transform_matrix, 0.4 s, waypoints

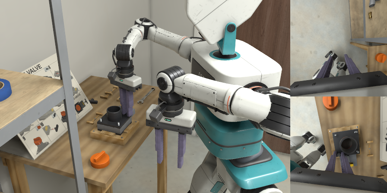R 371 -221 87, 0 0 -100, 58 -81 0, 19. L 330 230 168, 0 0 -100, 81 -58 0, 50. Base. Camera 583 1008 804, -20 -86 -46, -97 24 -2
right matrix: 0.812 0.584 -0.001 0.371 0.584 -0.812 -0.001 -0.221 -0.002 0.000 -1.000 0.087; gripper: 0.019
left matrix: 0.585 0.811 -0.001 0.330 0.811 -0.585 -0.004 0.230 -0.004 0.001 -1.000 0.168; gripper: 0.050
base: 0.000 0.000 0.000

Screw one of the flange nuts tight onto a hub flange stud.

right matrix: 0.815 0.579 -0.002 0.371 0.579 -0.815 -0.001 -0.221 -0.002 0.000 -1.000 0.087; gripper: 0.000
left matrix: 0.585 0.811 -0.002 0.330 0.811 -0.585 -0.004 0.230 -0.004 0.001 -1.000 0.168
